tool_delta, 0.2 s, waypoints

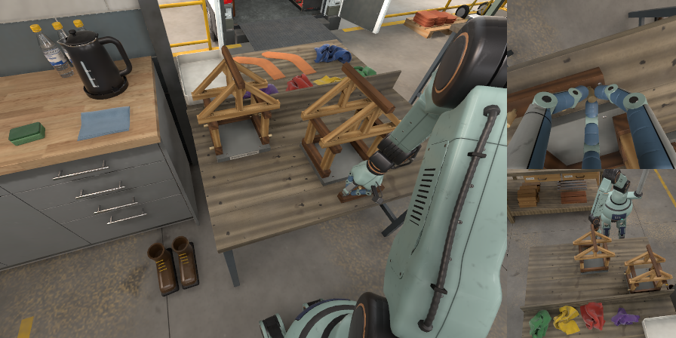R 338 692 433, -15 98 9, -87 -17 46, 11, tips 0 -13 147, 12 7 147, -11 7 147. Base. Head -17 53. Camera 1526, 0 80 61, 100 0 0

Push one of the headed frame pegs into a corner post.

R500500500500500500489t500503500i496498500m503498500 B500500500 E500500
